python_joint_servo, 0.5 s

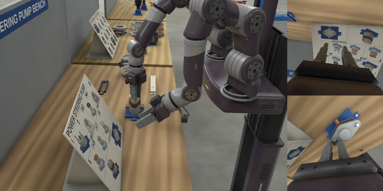R joints -24 34 25 88 0 33 -127, 446 -19 108, 0 0 -100, -50 -87 0, 22. L joints 25 9 49 124 -34 -51 -1, 414 247 148, 75 -13 -65, 17 99 0, 45. Torso joints 865. Base. Camera 394 1160 729, 1 -89 -46, -100 -3 2
right.servo_j([-0.412, 0.588, 0.441, 1.527, 0.005, 0.584, -2.213])
right.gripper.move(0.022)
left.servo_j([0.437, 0.164, 0.850, 2.165, -0.593, -0.895, -0.024])
left.gripper.move(0.045)
torso.move(0.865)
base.move(0.000, 0.000, 0.000)

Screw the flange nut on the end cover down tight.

right.servo_j([-0.410, 0.585, 0.444, 1.531, 0.012, 0.576, -2.221])
right.gripper.move(0.000)
